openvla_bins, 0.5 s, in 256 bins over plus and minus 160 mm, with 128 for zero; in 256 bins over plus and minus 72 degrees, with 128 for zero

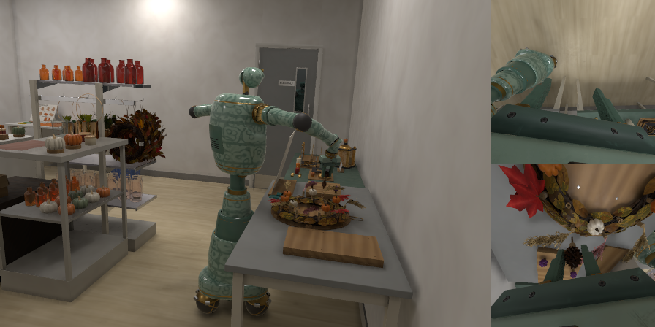R 461 67 2046, -10 88 46, -97 1 -25, 31. L -117 -253 2767, -4 98 22, 45 -17 87, 80. Base. Camera 683, 4 -98 -22

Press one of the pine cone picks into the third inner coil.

73 148 24 128 128 128 50 128 128 128 128 128 128 185 128 128 128
